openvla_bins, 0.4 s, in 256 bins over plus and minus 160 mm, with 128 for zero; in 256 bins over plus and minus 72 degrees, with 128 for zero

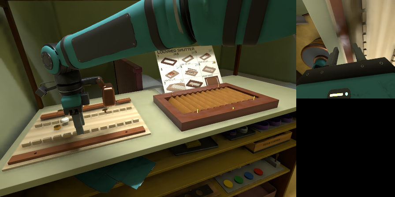R -227 93 523, 6 93 37, -32 -34 89, 46. Base. Camera 346, -7 -93 -37

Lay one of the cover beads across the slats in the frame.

128 131 129 128 128 128 106 128 128 128
